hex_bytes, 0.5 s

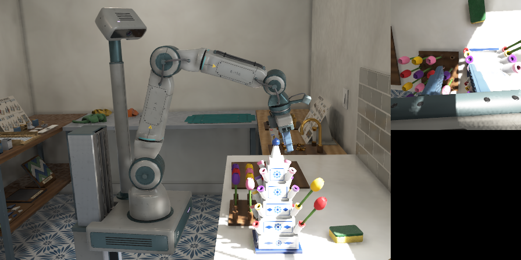R 296 372 1327, 23 96 15, -2 15 -99, 44. Base. Camera 1608, -1 23 97, 100 4 0

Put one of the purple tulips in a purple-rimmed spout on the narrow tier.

487596B4862896C85B995800800800
